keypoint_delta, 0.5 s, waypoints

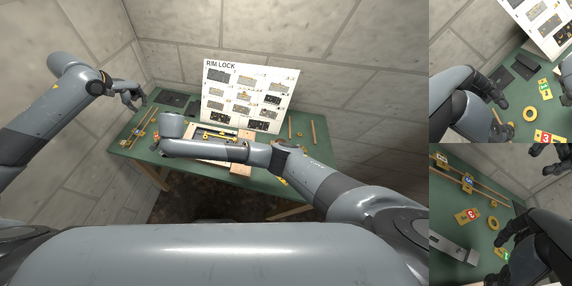R -181 510 384, 12 97 19, -63 -7 77, 25, tips 17 17 124, 26 75 125, 6 44 75, -13 40 67. L -304 399 439, 0 100 -1, -42 -1 -91, 11, tips 17 -27 124, 25 -65 125, 6 -44 75, -13 -40 67. Base. Camera 1451, 0 84 55, 100 0 0

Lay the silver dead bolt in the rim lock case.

R478519503505501500502499509t500500500i500501500m500500500r500500500 L499500499501501504497501496t500500500i500501500m500500500r500500500
